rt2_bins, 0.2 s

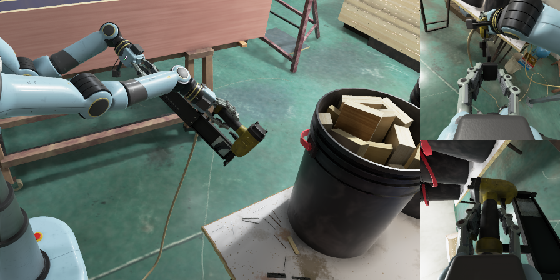R 757 -169 895, 63 -56 -53, -59 11 -80, 35. L 585 73 943, 36 -83 -43, -79 -52 33, 30. Camera 162 -917 1645, 43 62 -66, 86 -49 10

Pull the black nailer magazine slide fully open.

0 128 128 128 128 128 128 254 128 128 128 128 128 128 255
